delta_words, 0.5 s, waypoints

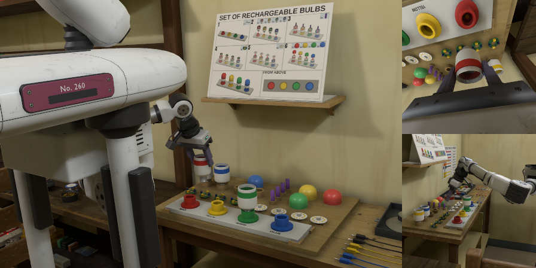R -23 406 1299, 24 91 33, -81 0 58, 57. Base. Camera 1378, -2 23 97, 100 6 0

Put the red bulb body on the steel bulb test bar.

R left 48 down 23 near 34 tipnear 1 close 3 B500500500
